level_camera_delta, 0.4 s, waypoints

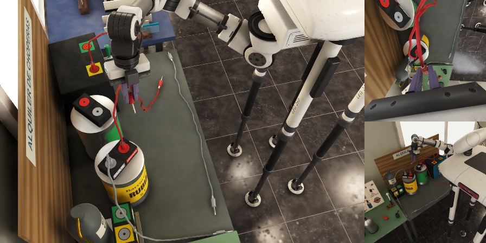R -144 812 583, -2 97 -22, 91 11 41, 15. Base. Camera 1305, 0 85 52, 100 0 0

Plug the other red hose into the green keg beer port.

R404498551544496521485
